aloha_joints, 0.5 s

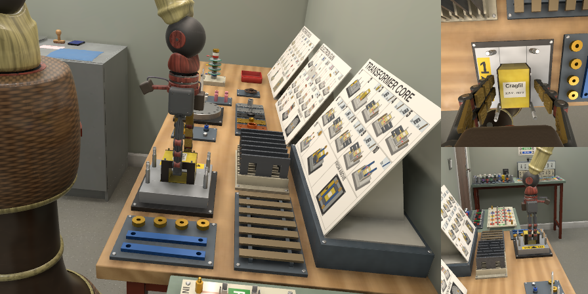R joints 44 19 36 99 -1 25 -19, 390 -351 79, 0 -1 -100, -42 -91 1, 79. Torso joints 303. Base. Camera 113 -1156 498, 39 83 -41, 92 -39 9
[0.772, 0.325, 0.632, 1.732, -0.014, 0.440, -0.325, 0.60, 0.303, 0.000, 0.000, 0.000]

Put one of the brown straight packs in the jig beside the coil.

[0.769, 0.285, 0.609, 1.748, -0.013, 0.490, -0.323, 0.30, 0.303, 0.000, 0.000, 0.000]
